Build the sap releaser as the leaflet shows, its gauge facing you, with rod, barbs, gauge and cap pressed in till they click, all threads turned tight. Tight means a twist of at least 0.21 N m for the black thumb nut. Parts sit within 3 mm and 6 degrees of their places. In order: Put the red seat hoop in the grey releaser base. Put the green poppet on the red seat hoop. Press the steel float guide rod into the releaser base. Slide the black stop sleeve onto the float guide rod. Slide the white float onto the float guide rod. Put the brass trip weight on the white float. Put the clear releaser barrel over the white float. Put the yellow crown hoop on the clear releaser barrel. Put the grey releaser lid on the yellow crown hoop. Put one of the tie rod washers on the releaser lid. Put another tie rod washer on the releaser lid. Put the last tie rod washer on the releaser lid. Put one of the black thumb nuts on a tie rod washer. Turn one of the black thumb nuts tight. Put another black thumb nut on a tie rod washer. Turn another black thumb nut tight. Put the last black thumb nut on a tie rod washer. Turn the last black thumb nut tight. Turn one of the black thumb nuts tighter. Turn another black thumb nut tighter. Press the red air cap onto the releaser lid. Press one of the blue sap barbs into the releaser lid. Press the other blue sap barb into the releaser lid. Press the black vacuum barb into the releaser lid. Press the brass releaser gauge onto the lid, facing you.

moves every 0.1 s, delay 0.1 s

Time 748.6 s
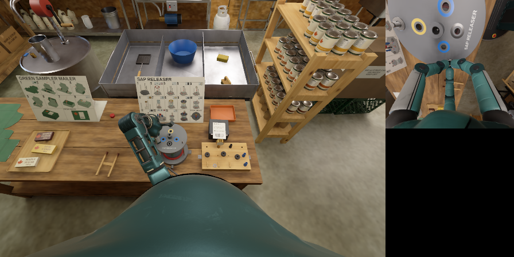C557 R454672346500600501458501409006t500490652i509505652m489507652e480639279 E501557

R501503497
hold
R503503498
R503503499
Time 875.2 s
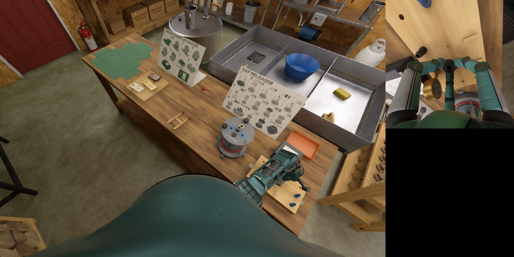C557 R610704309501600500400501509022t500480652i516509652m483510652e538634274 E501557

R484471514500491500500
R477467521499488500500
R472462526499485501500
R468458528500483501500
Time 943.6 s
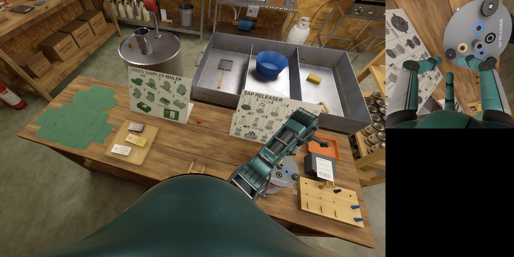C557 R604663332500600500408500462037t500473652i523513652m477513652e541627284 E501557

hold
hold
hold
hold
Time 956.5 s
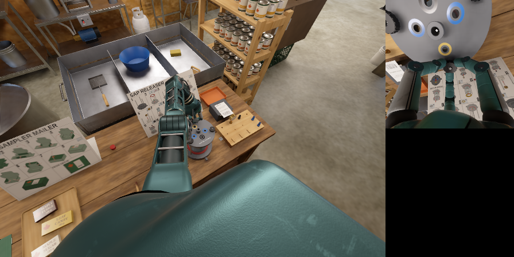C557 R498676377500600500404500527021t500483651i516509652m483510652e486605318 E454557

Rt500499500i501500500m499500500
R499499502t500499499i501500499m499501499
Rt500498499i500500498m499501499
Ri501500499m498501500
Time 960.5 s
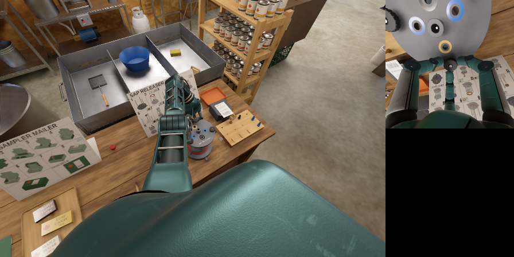C557 R498674378500600501404500528033t500475652i522513652m479512652e486604317 E454557

R491477498499495500500t500492500i507504500m493504500
R482478497500490500500
R469480495500483500500
R458480493500477500500
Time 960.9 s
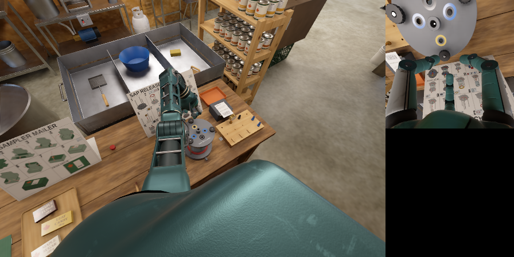C557 R492664377500600500402500518048t500468652i528516652m472516652e483609315 E454557

R451478493500473499500
R447476493499471500500
R447475493499471500500
R447476492500471500500
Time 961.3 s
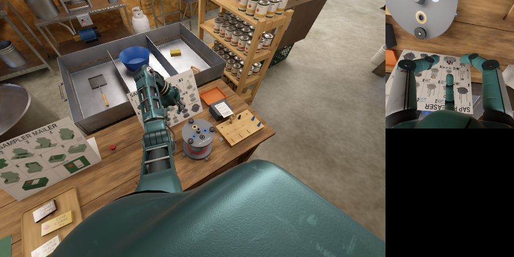C557 R471654374500600500403500477050t500467652i529517652m472516652e473614309 E454557

R447476492500470500500
R447476493500470501500
R447475493500471501500
R447476493500471500500
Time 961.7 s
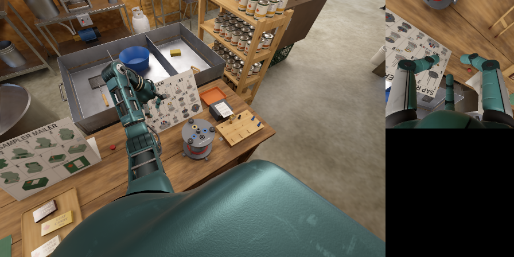C557 R448644371500600500422500437050t500467652i529517652m472516652e462613305 E454557

R447475493500471500500
R447476493499470500500
R447475493499470501500
R447475492500471501500
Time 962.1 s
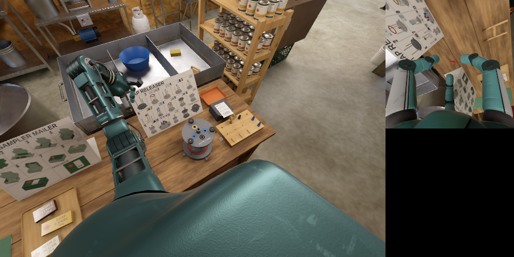C557 R425633368501600499457500410050t500467652i529517652m472516652e451608304 E454557

R447475492500471501500
R447476493500471501500
R448478493500471501500
R450483493500472501500
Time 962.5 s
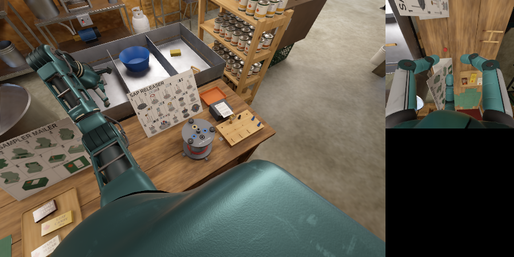C557 R402623365501600500500500400050t500467652i529517652m472516652e441597303 E454557

R453492494500473501500
R457501495500476501500
R465509496500481501500
R474514497500486501500
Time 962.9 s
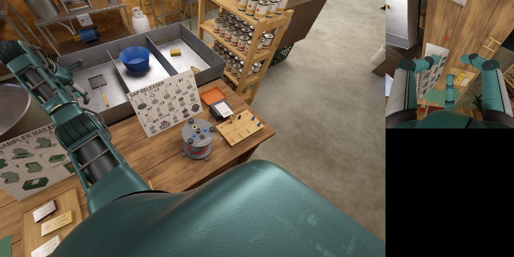C557 R382620362501600499538499407050t500467652i529517652m472516652e433586302 E454557

R486516498500492501500
R495515500
hold
hold
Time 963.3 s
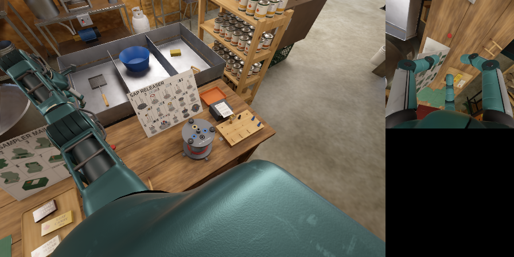C557 R377626361501600499547499412050t500467652i529517652m472516652e431583301 E454557

R500500500
hold
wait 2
R501501501
hold
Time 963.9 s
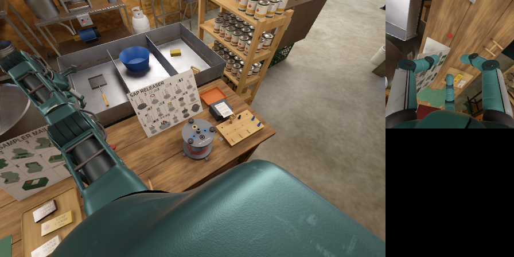C557 R377627361500600499547499412050t500467652i529517652m472516652e431583301 E454557

hold
hold
hold
R500502500
R500506500e500507500
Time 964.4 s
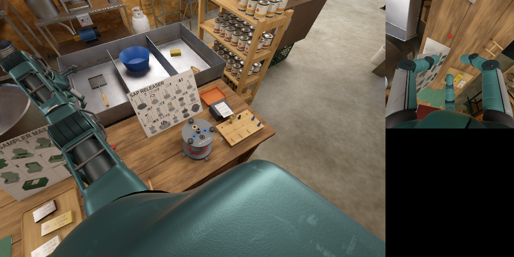C557 R377627361500600499547499412050t500467652i529517652m472516652e431583301 E454557

R500510500e500512500
R500513500e500515500
R499516500e500517500
R500521500e500521499
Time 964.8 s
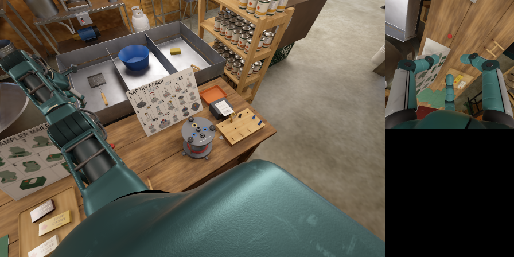C557 R377626361500600499547499412050t500467652i529517652m472516652e431583301 E454557

R500523500e500524500
R500526500e501525499
R500530500e501526499
R500528500e501525499
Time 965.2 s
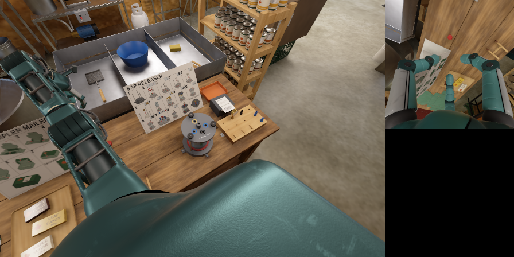C557 R377627361500600499547499412050t500467652i529517652m472516652e431583301 E454557

R500522500e500523500
R500521500e500523500
R500522500e500523500
R500522500e500523500
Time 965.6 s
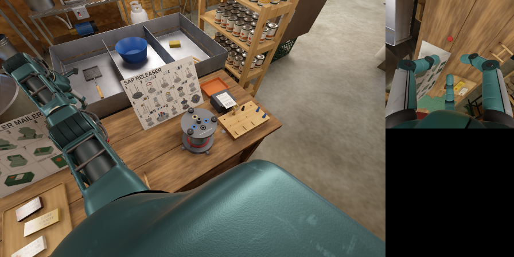C557 R377628361500600499547499412050t500467652i529517652m472516652e431584301 E454557

R500522500e500523500
R500522500e500523500
R500523500e500523500
R500523500e500524500
